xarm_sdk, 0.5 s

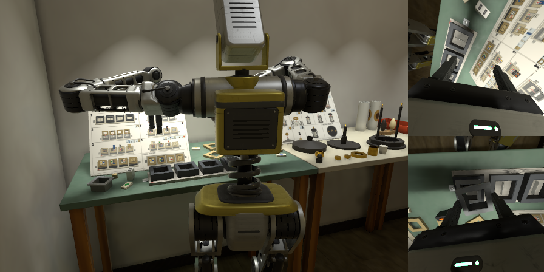R 267 12 108, 0 -1 -100, -44 90 -1, 69. L 260 311 192, 0 0 -100, 89 46 0, 84. Base. Camera -763 123 429, 97 -1 -26, -1 -100 -2
right.set_servo_cartesian([267.4, 12.3, 107.9, -179.6, -0.3, -153.6])
right.set_gripper_position(531)
left.set_servo_cartesian([260.2, 311.2, 191.9, 179.9, -0.1, 117.5])
left.set_gripper_position(649)
base.move(0.0, 0.0, 0.0)

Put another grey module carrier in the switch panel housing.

right.set_servo_cartesian([248.2, 91.8, 93.4, -180.0, 0.1, -164.8])
right.set_gripper_position(446)
left.set_servo_cartesian([260.0, 311.1, 191.6, 180.0, 0.0, 117.5])
